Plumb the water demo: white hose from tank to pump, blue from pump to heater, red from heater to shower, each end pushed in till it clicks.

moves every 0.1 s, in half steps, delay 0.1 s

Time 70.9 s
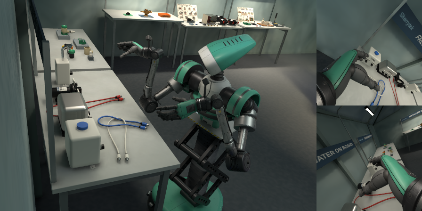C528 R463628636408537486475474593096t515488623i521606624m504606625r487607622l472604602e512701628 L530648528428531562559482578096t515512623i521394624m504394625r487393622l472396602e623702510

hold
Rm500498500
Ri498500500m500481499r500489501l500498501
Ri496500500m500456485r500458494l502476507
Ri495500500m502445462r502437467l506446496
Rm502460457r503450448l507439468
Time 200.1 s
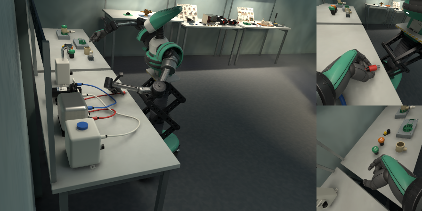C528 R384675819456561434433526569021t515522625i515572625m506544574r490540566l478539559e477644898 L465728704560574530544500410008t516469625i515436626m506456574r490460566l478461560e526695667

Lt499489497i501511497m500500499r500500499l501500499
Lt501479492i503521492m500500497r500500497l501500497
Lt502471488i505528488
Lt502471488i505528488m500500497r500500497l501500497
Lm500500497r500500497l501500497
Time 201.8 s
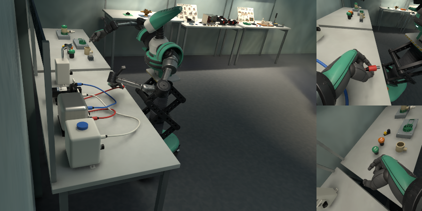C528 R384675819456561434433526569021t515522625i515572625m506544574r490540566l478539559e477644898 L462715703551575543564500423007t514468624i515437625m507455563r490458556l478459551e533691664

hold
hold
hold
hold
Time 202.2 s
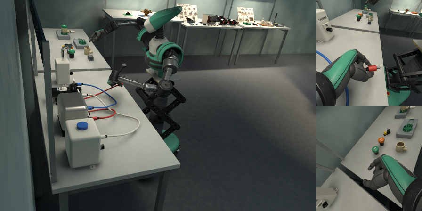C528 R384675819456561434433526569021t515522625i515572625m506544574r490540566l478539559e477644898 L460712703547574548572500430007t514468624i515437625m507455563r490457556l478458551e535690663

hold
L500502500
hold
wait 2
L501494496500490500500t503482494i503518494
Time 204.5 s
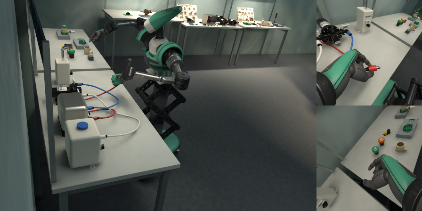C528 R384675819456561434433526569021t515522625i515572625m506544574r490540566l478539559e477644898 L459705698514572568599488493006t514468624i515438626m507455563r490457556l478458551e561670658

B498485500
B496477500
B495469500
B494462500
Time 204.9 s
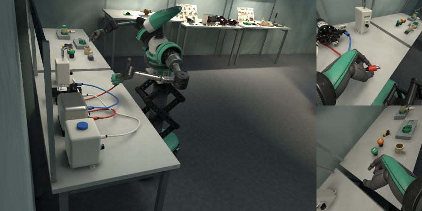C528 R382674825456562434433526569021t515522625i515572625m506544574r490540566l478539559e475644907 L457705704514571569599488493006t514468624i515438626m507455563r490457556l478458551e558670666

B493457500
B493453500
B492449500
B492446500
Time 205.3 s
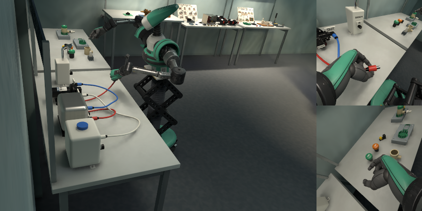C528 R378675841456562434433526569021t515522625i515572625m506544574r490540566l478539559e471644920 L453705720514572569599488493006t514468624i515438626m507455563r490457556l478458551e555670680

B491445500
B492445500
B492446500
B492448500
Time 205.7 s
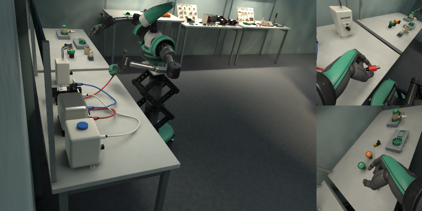C528 R372675864456561434433526569021t515522625i515572625m506544574r490540566l478539559e465644943 L447705743514572568599488493006t514468624i515438626m507455563r490457556l478458551e548670702

B492451499
B493456499
B494461500
B495468500
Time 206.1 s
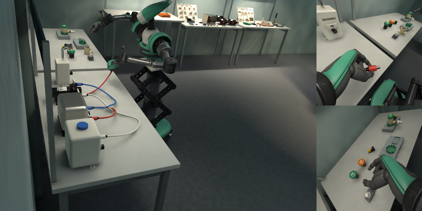C528 R366675887456561434433526569021t515522625i515572625m506544574r490540566l478539559e459644967 L441705765514572568599488493006t514468624i515438626m507455563r490457556l478458551e542670726

B496475500
B497483500
B499490500
hold
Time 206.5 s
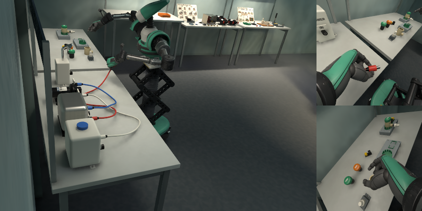C528 R363675896456561434433526569021t515522625i515572625m506544574r490540566l478539559e457644974 L438705774514572568599488493006t514468624i515438626m507455563r490457556l478458551e540670734

hold
hold
hold
hold
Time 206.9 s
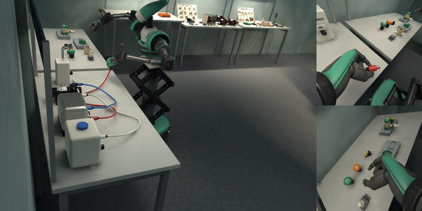C528 R363675895456562434433526569021t515522625i515572625m506544574r490540566l478539559e456644975 L438705774514572568599488493006t514468624i515438626m507455563r490457556l478458551e539670734

hold
hold
hold
L487498484500490500500
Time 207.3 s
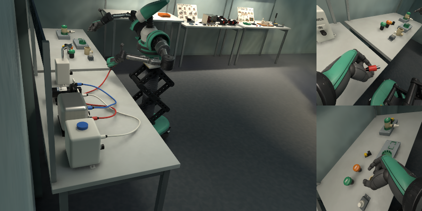C528 R363675896456561434433526569021t515522625i515572625m506544574r490540566l478539559e456644975 L438705775514572568599488493006t514468624i515438626m507455563r490457556l478458551e539670734

L474494467500478500500
L466494457499470497500
L465494456501464496500
L468494458501462496500
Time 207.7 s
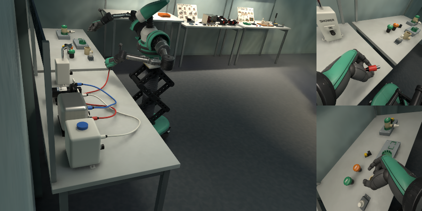C528 R363675896456561434433526569021t515522625i515572625m506544574r490540566l478539559e456644975 L433704769505572569599487506006t514468624i515438625m507455563r490457556l478458551e539670734

L471494461499460494500
L472494466499460494500
L474496470501462496500
L476496471501462496500
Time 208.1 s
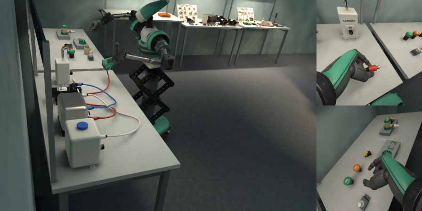C528 R363675896456561434433526569021t515522625i515572625m506544574r490540566l478539559e456644975 L425703760486572568591483537006t515468624i515438625m507455563r490457556l478458551e539668734

L475498473501460496500
L475498476501460496500
L474498477501460496500
L476500479503460495500
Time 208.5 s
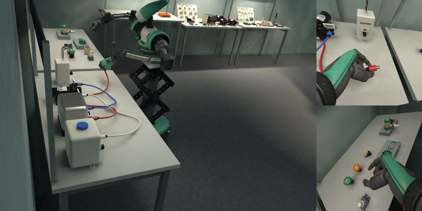C528 R363675896456561434433526569021t515522625i515572625m506544574r490540566l478539559e456644975 L419703754470572562577480561006t515468624i515438625m507455563r490457556l478458551e537670734

L476500481503460495500
L479502485502462497500
L482502488502462497500
L484502491502460497500
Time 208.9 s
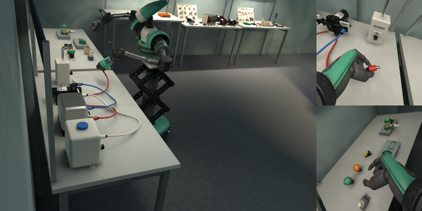C528 R363675896456561434433526569021t515522625i515572625m506544574r490540566l478539559e456644975 L414703750458572554559477577006t515468624i515438625m507455563r490457556l478458551e534673734

L486502493502460497500t501481493
L485500494503460499500t501479492i503520492
L486502495503460499500t501481493i503519493
L485504497501460498500t502481494
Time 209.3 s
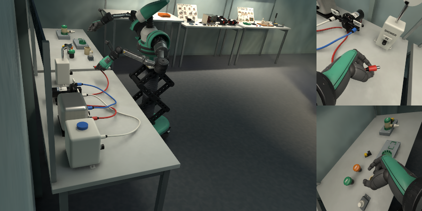C528 R363675896456561434433526569021t515522625i515572625m506544574r490540566l478539559e456644975 L410704748443572540531474591006t514467624i515438625m507455563r490457556l478458551e527680735

L485504497501460498500
L485504497503460499500
L484504499504462498500e449522511
L484504499504462498500
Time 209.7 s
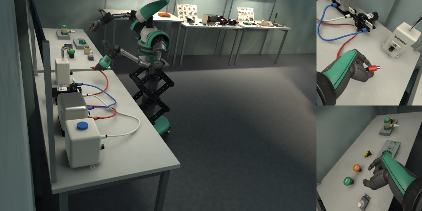C528 R363675896456561434433526569021t515522625i515572625m506544574r490540566l478539559e456644975 L407705746436572525507473596006t513468624i515438625m507455563r490457556l478458551e519685737

L482504498503460499500
L480504498503460499500
L478504497503462499500t503479493i504520493
L473508496503462499500t502481494i503519494
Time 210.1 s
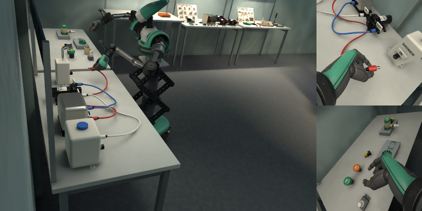C528 R363675896456561434433526569021t515522625i515572625m506544574r490540566l478539559e456644975 L403705745431572508479471593006t513468624i515438625m507455563r490457556l478458551e507689740

L465510491503462499500
L448518481503474499500t503481494i502519493
L434526472504488501500e447496524
L440526471t504478492i504523491e460492519
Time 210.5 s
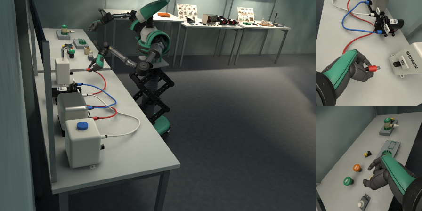C528 R363675896456561434433526569021t515522625i515572625m506544574r490540566l478539559e456644975 L395708742432573492457469585006t513467624i515437626m507455563r490457556l478458551e494692746

L455520477t505473490i505526489e471494514
L476512489t506470487i506529486
Lt506466485i506533484
Lt506468486i506531485
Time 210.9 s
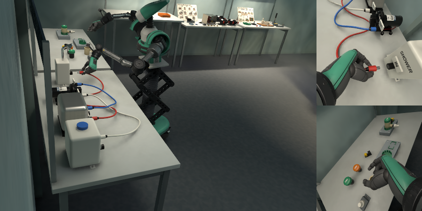C528 R363675896456562434433526569021t515522625i515572625m506544574r490540566l478539559e456644975 L386713738432573492456468584006t513467624i515438626m507455563r490457556l478458551e487691750

Lt505475490i504524490m500499499r500499499l500499499
Lt504481493i502518493
hold
Lm500501500
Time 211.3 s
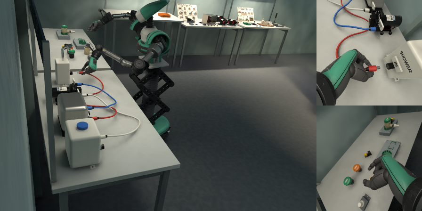C528 R363675896456561434433526569021t515522625i515572625m506544574r490540566l478539559e456644975 L386713738432572492456467584007t513467624i515438626m507454562r490457555l478458550e487691750

L500498500500498500500
L496500499
L489502498499496502500
L482502495498494503500
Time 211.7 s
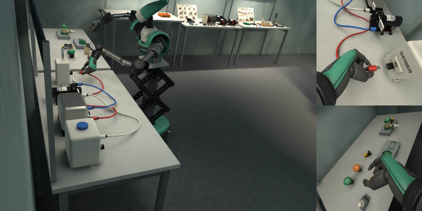C528 R363675896456561434433526569021t515522625i515572625m506544574r490540566l478539559e456644975 L385713738432572492455467583006t514467624i515437626m507455562r490457555l478457550e487691750

L479502495498494503500
L477502494499494504500
L478500492
L480498494499498502500
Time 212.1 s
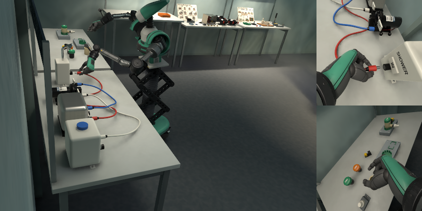C528 R363675896456561434433526569021t515522625i515572625m506544574r490540566l478539559e456644975 L381714736430571488453467582006t514467624i515437626m507455562r490457555l478457550e483691752

L483498493
L485498494
L486498495498500499500
L486498500494500498500
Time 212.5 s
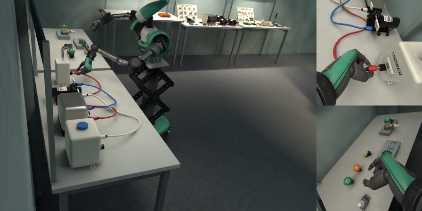C528 R363675896456561434433526569021t515522625i515572625m506544574r490540566l478539559e456644975 L377713735430570487452467582006t514467624i515437626m507455562r490457555l478457550e480690754

L481494504492500497500t504480493i504521492m500500501r500500501l500501501
L478494504486500495500t505476491i505525490
L477494506480500494500t506473489i506529487
L477498509474500489500t506471487i502533484l501500500
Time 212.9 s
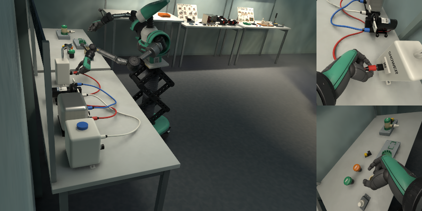C528 R363674896456561434433526569021t515522625i515572625m506544574r490540566l478539559e456644975 L375713735432572483451474583005t513465624i519436626m507455562r490457556l478458551e476688756

L475498512467502487500t507468485i499536482
L478504511466502486500t510465482i507540479e469484524
L476504510464502485500
L475506507464502485500
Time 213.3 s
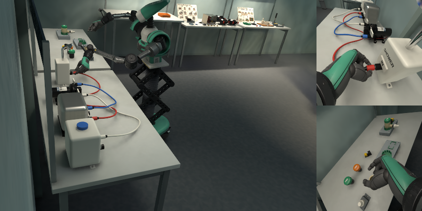C528 R364674896456561434433526569021t515522625i515572625m506544574r490540566l478539559e456644975 L373713735439572467449496586003t510462622i515433626m507455563r490457556l478458551e471686761

L477508506464502485500t510470484
L477506501
L481502496507504505500
L483498493527506514500
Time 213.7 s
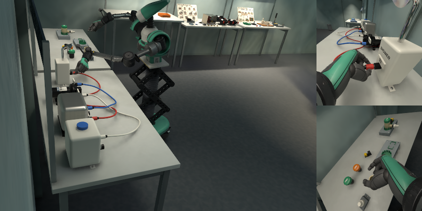C528 R364674896456561434433526569021t515522625i515572625m506544574r490540566l478539559e456644975 L372714736447569451449520584000t509457620i514429626m507455563r490457556l478458551e466685766

L484498491535506517500
L486500495530504513500
L487500498
hold
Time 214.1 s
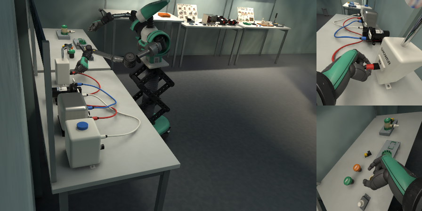C528 R364674896456561434433526569021t515522625i515572625m506544574r490540566l478539559e456644975 L371713735440572465448499586000t509458621i514430626m507455563r490457556l478458551e469685762

hold
hold
L494500501
L503498502
L503498502
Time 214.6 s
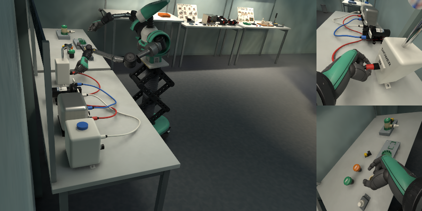C528 R364674896456561434433526569021t515522625i515572625m506544574r490540566l478539559e456644975 L371713735440572466449497586001t509458621i514430626m507455563r490457556l478458551e470685762

L502498501
hold
hold
Lt509471485i508544479
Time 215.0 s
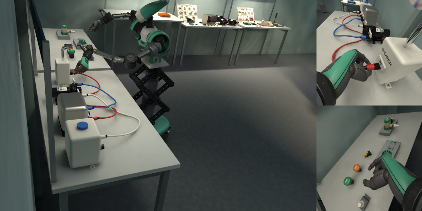C528 R363675896456561434433526569021t515522625i515572625m506544574r490540566l478539559e456644975 L372713735439572467449497586001t510459621i515431626m507455563r490457556l478458551e471686761

Lt507481491i505534486m500501503r500501502l500501501
Lt505502500i502514496m500501506r500501503l501502505
Lt504516502i499499499m500502508r500502508l500501506
Lt504517502i498496499m500501508r500502508l501501507
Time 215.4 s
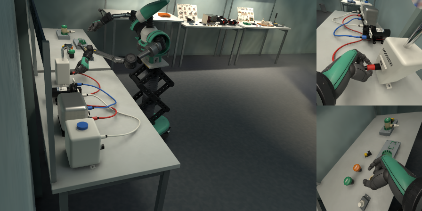C528 R363675896456561434433526569021t515522625i515572625m506544574r490540566l478539559e456644975 L372713734439572467449496586004t512463622i517432626m507456567r490458559l479460554e471686761

Lt503516502i499496499m499500506l500501504
Lt500506501i499498500m499500502l500501503
Lm500499501
L504496501
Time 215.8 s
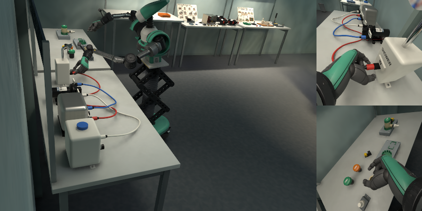C528 R363675896456561434433526569021t515522625i515572625m506544574r490540566l478539559e456644975 L372713735439572468450496586022t515479624i515427625m506457574r490460566l478461559e471686761

L519478508t500499500
L536458518502502501500i500502500e526496469
L552442524505510506500e548498451
L561436525509522511500e567502442
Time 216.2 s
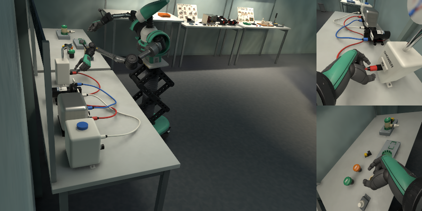C528 R363675896456561434433526569021t515522625i515572625m506544574r490540566l478539559e456644975 L376707738438572469451495587021t515478624i514428626m507456574r490460566l478461560e474686758

L561440520513528516500e579504442
L556444517516532516500e581500446
L554446517517532514500e578496454
L554444517515530513500e575492462
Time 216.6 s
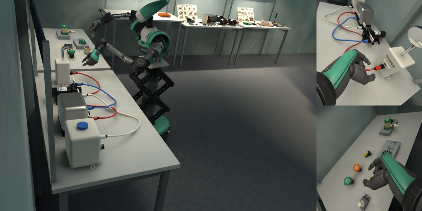C528 R363675896456561434433526569021t515522625i515572625m506544574r490540566l478539559e456644975 L388694743426566490471482594021t515478624i515428626m507456574r490460566l478461560e489686746

L551446518512522511500e559488470
L545452516508514506500
L526472511
L509488504
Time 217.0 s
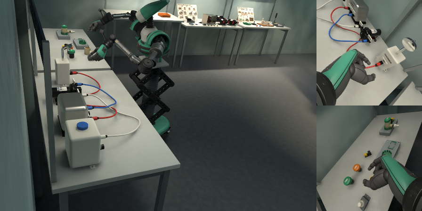C528 R363675896456561434433526569021t515522625i515572625m506544574r490540566l478539559e456644975 L398684747421562505485474595021t515478624i515428626m507456574r490460566l478461560e501684740

hold
hold
hold
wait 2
L498498499
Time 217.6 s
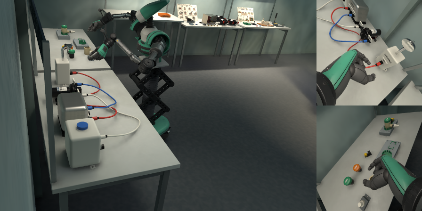C528 R363675896456561434433526569021t515522625i515572625m506544574r490540566l478539559e456644975 L398683747422562505485473595021t515478624i515428626m507456574r490460566l478461560e502684739

hold
hold
hold
hold
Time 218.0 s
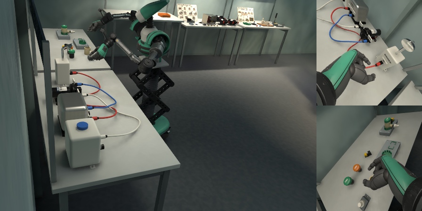C528 R363675896456561434433526569021t515522625i515572625m506544574r490540566l478539559e456644975 L398683747422562505485473595021t515478624i515428626m507456574r490460566l478461560e501684739

hold
hold
hold
hold
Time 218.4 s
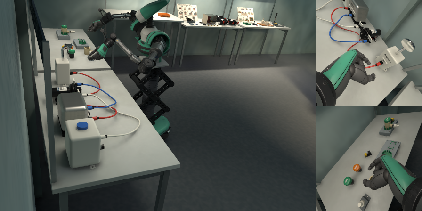C528 R363675896456561434433526569021t515522625i515572625m506544574r490540566l478539559e456644975 L398683747422562505485473595021t515478624i515428626m507456574r490460566l478461560e501684739

hold
hold
hold
hold
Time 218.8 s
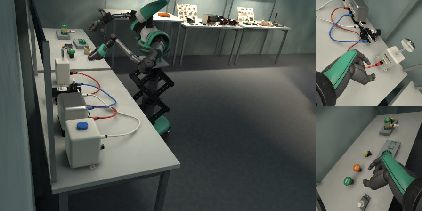C528 R363675896456561434433526569021t515522625i515572625m506544574r490540566l478539559e456644975 L398683747422562505485473595021t515478624i515428626m507456574r490460566l478461560e502684739

done
